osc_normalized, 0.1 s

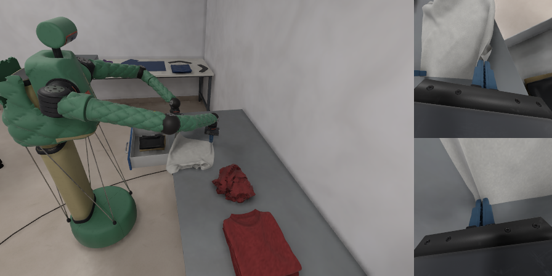R 943 14 820, 0 0 -100, -94 34 0, 2. L 684 99 897, 0 -64 -77, -78 48 -40, 2. Base. Camera 569 -1282 1814, 21 79 -58, 98 -21 5

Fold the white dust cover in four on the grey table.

[-0.011, -0.001, 0.035, 0.000, 0.000, 0.000, 0.94, -0.002, -0.001, 0.002, 0.000, 0.000, 0.000, 1.00, 0.000, 0.000, 0.000]
